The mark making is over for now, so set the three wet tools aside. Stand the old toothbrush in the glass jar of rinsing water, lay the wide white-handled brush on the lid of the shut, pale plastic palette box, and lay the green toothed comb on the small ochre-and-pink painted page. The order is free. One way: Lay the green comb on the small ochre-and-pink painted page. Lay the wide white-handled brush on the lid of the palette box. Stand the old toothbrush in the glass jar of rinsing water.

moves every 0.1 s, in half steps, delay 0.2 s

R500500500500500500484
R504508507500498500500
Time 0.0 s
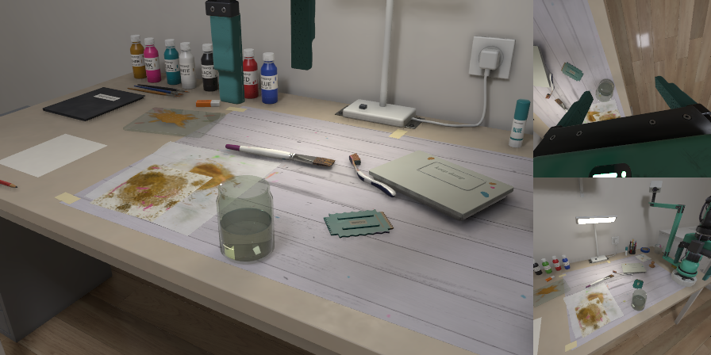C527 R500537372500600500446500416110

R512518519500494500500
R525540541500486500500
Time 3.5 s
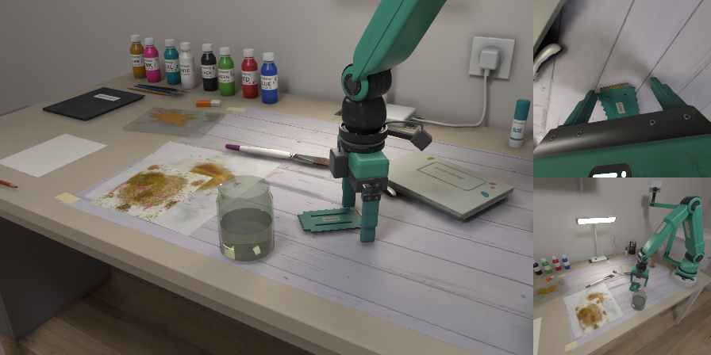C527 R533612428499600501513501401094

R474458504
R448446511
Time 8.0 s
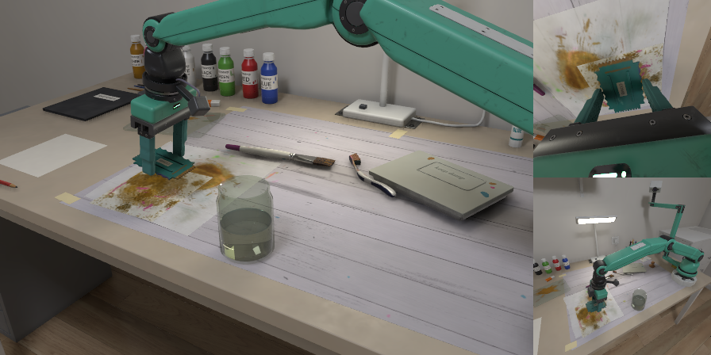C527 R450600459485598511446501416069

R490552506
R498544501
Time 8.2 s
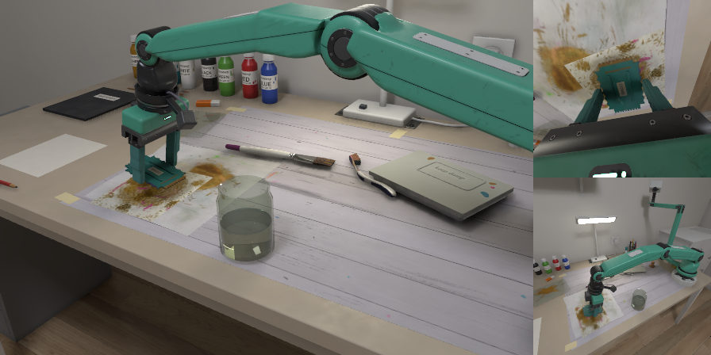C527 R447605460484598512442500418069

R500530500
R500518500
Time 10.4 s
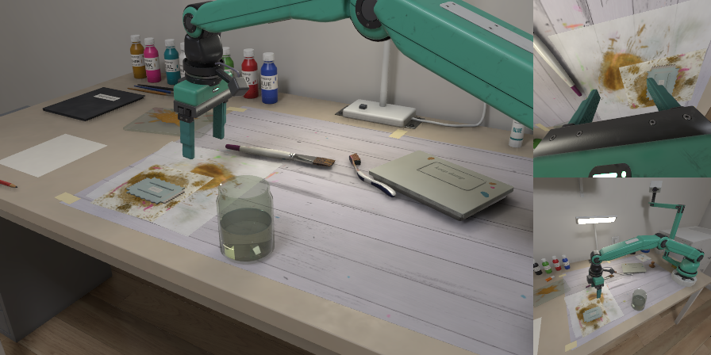C527 R474597475493599507452503412083

R617506562492488492500
R612512559492488492500
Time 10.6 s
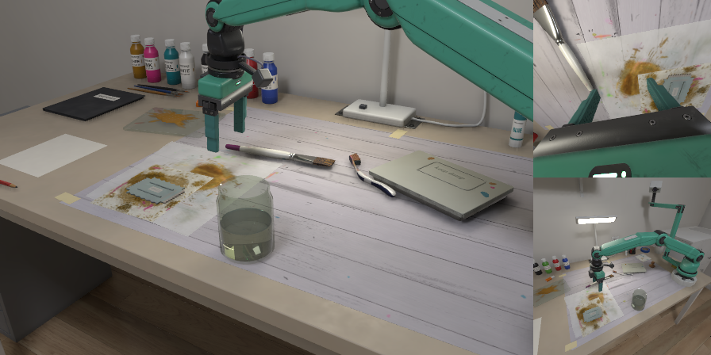C527 R484596480495600506456503410083

R590522548493490494500
R560526533495492497500
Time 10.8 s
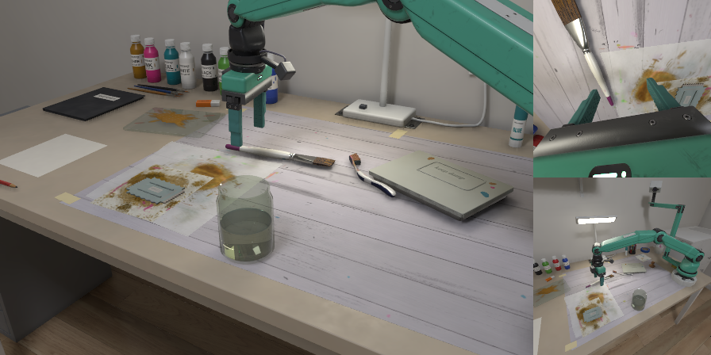C527 R493597486497600503459502409083

R531522517
hold
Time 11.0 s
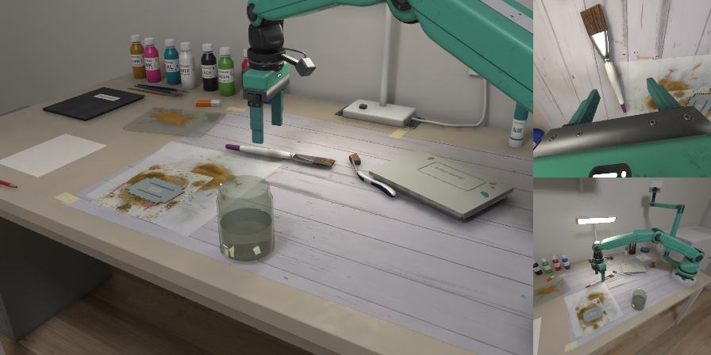C527 R501598490499600501462501408083

hold
hold
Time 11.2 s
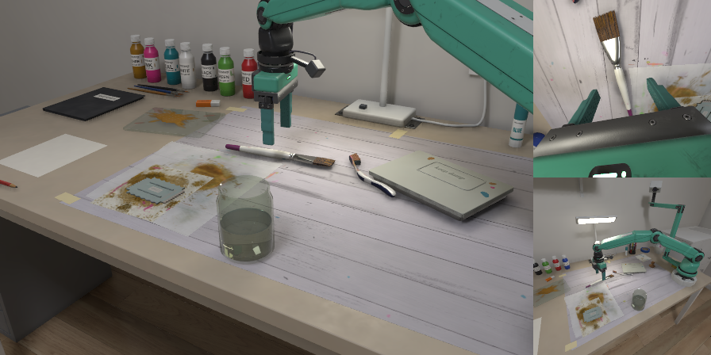C527 R503600491500600500463500407083

hold
R500512500500500500460
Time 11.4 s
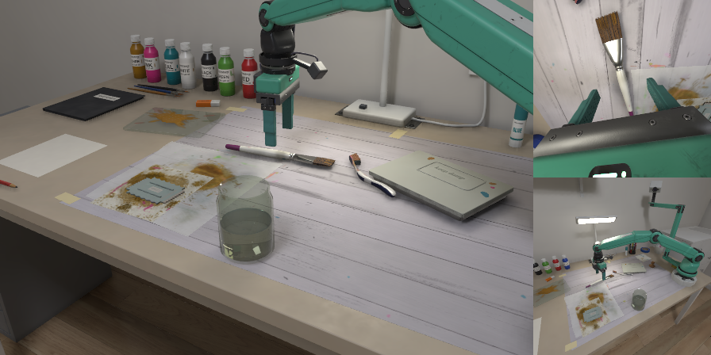C527 R504601491500600500463500407083

R500526498500500500460
R500544498498500500460
R500552500
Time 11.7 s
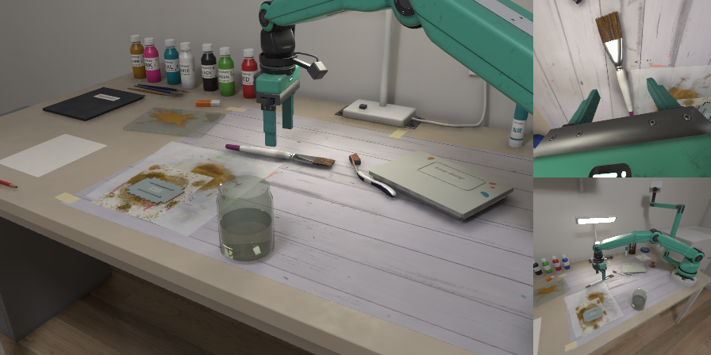C527 R504601491500600500463500407071

R500550500
R500540500
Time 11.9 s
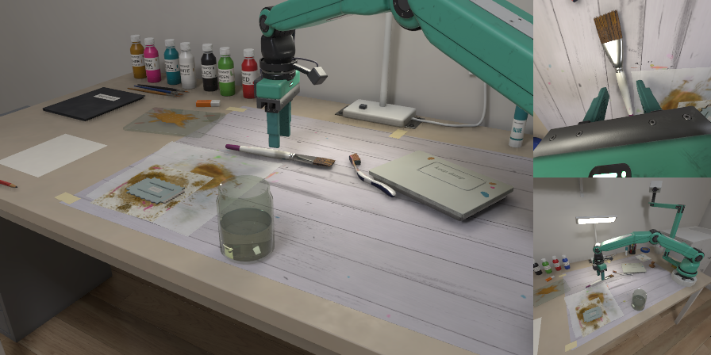C527 R504605491500600500463500407042

R500524500
hold
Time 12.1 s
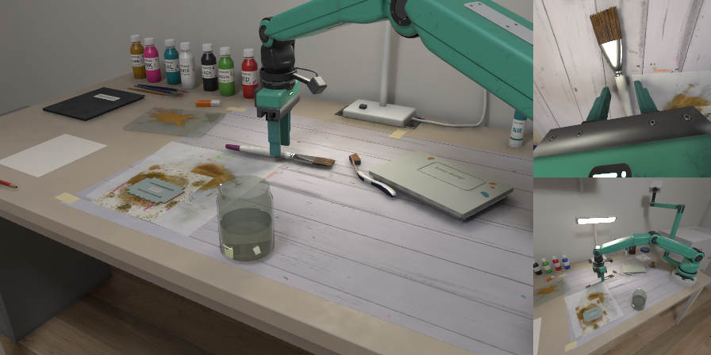C527 R504609491500600500463500407042

R500504500
hold
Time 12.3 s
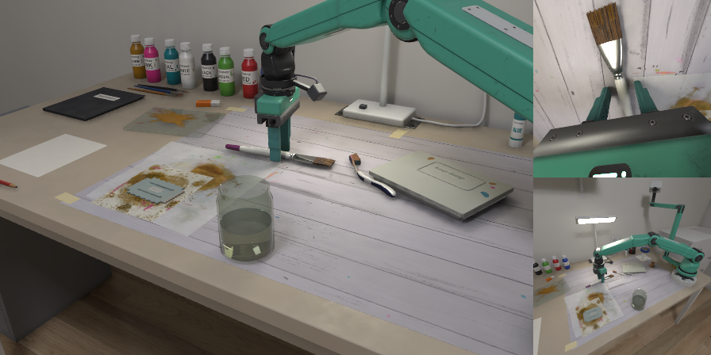C527 R504611491500600500463500407042

hold
hold
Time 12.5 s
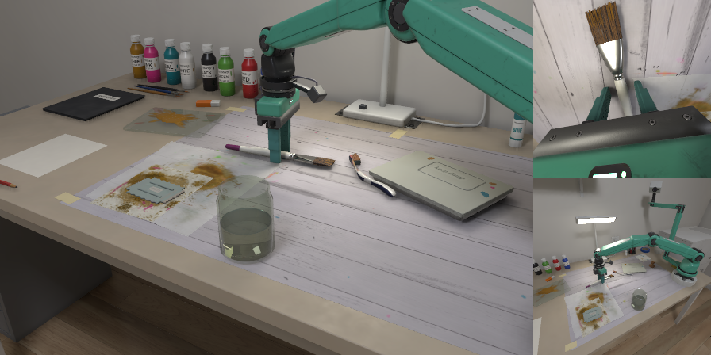C527 R504612491500600500463500407042

R500500500500500500467
hold
hold
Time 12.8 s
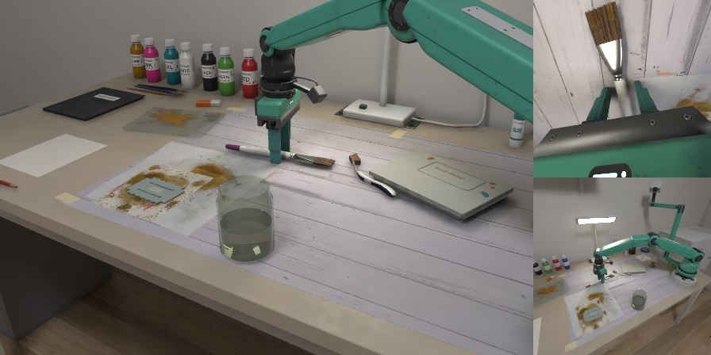C527 R504612491500600500463500407042

hold
hold
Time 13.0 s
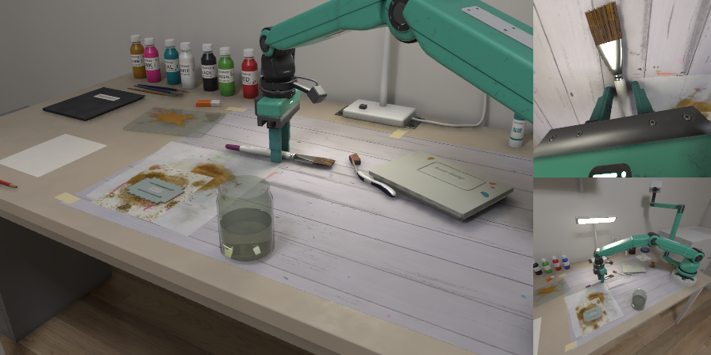C527 R504612491500600500463500407018

hold
R500490500500502500500
R500474500500504500500
R512454494502512500500
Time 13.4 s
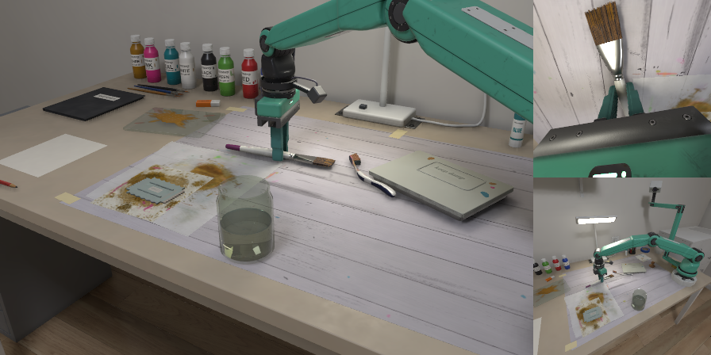C527 R504612491500600500463500407017

R530440484500524500500
R556440470500534500500
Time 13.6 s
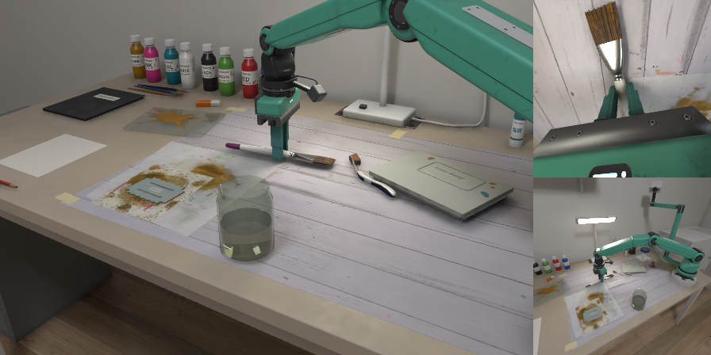C527 R504610491500600500462500408017

R577450458500540500500
R596464448500542500500
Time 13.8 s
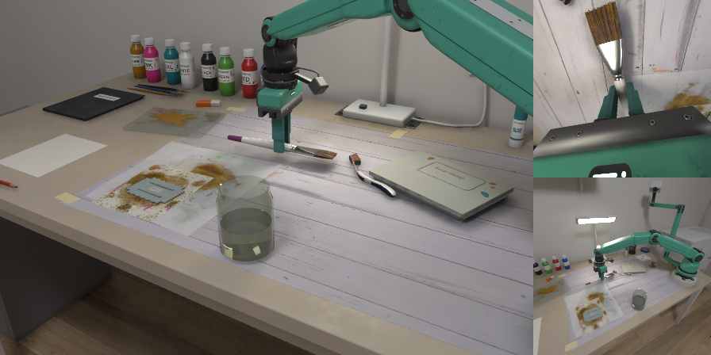C527 R506604490500600500455500411017

R608478441498544500500
R615486437498544500500
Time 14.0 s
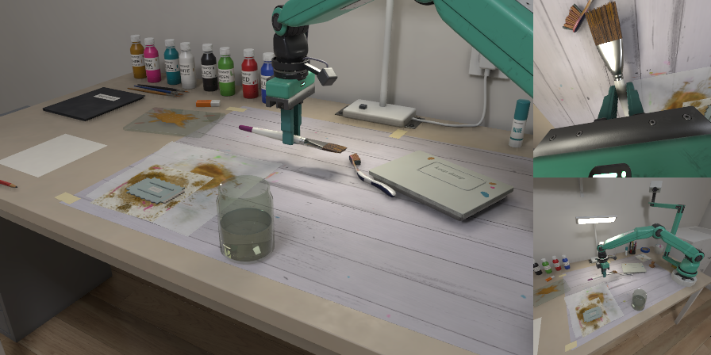C527 R513600487500600500445500417017

R618492435498544500500
R620494434498542500500
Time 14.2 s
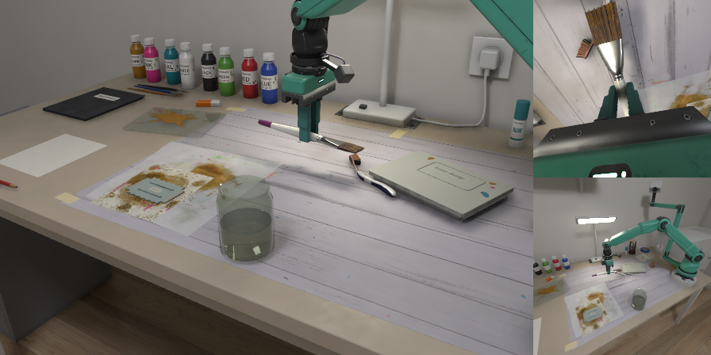C527 R522599482500600500435500424017

R620496434498542500500
R620496434498542500500
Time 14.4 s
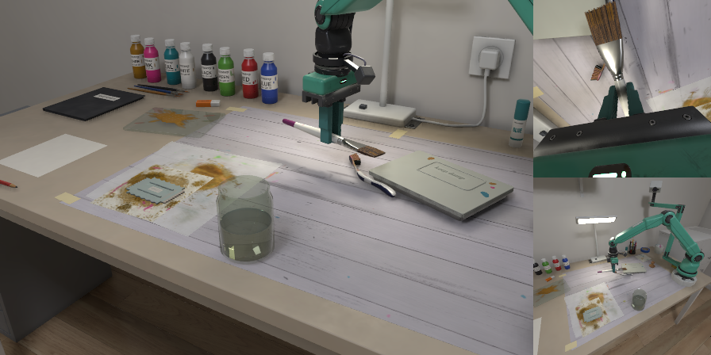C527 R532598477500600500426500433017

R620496435500544500500
R618500435500544500500
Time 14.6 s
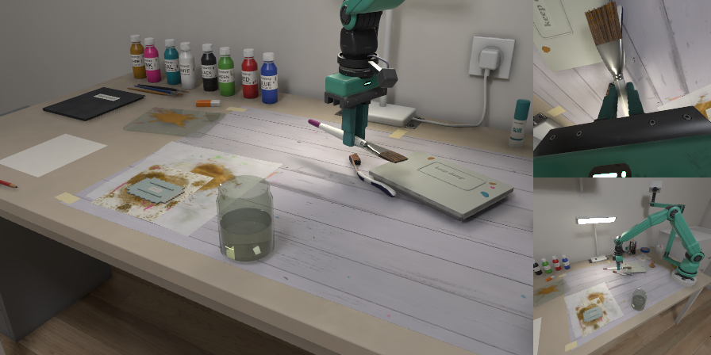C527 R542597471500600500418500443017

R615506437500546500500
R603518444498544500500
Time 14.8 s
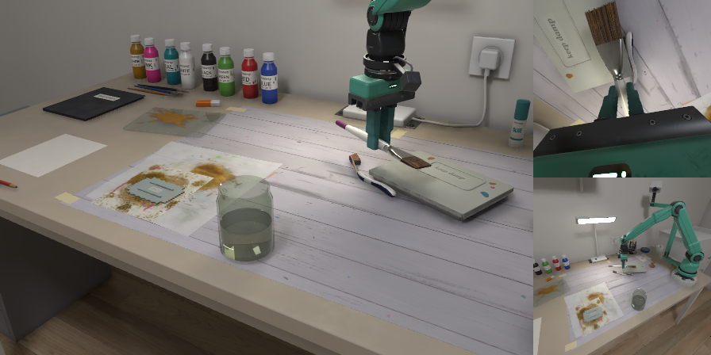C527 R552597466500600500411500454017

R580534455498540500500
R554544471498530500500
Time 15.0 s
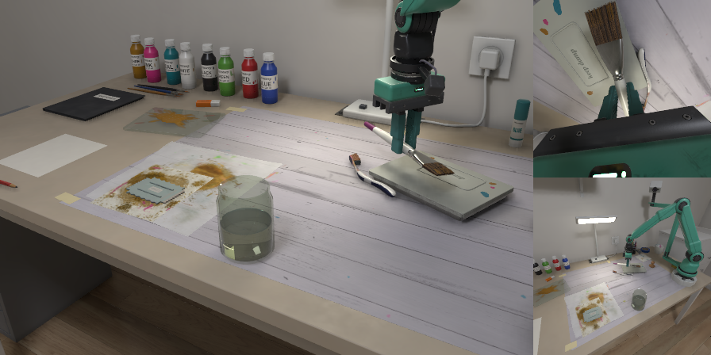C527 R562598461500600501406500466017

R528542484500518500500
R512534493
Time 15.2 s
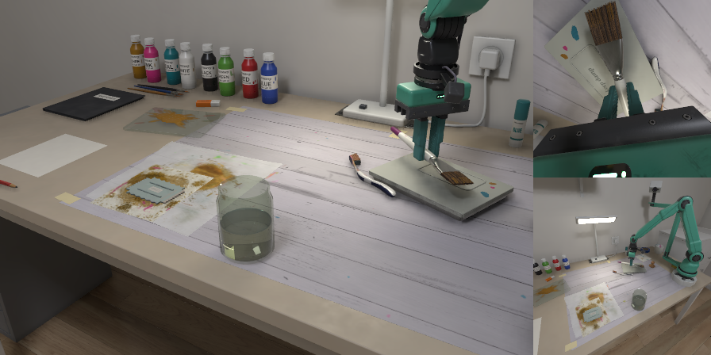C527 R569601457500600500403500477017

hold
R500510500
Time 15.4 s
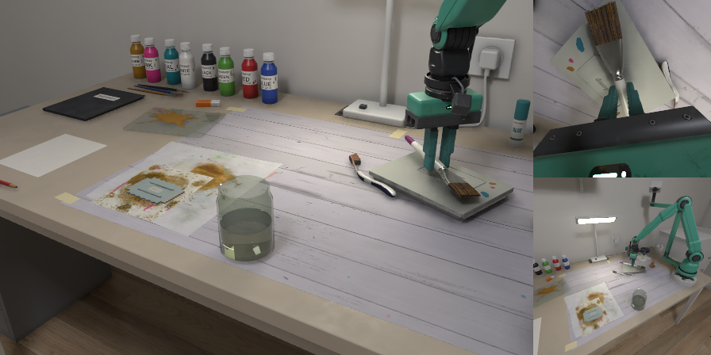C527 R571604456500600500402500482017

hold
hold
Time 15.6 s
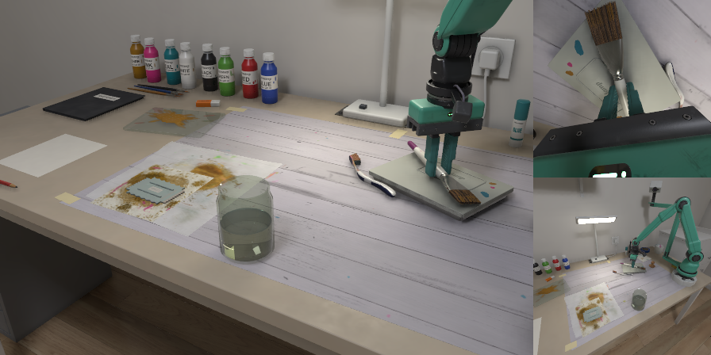C527 R571606456500600500402500482017

hold
R500500500500500500519
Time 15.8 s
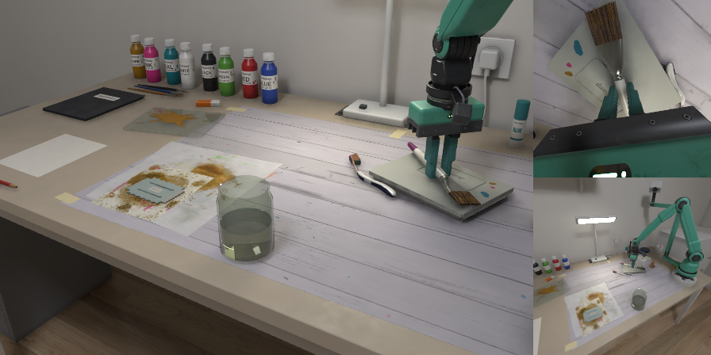C527 R571606456500600500402500482017

hold
hold
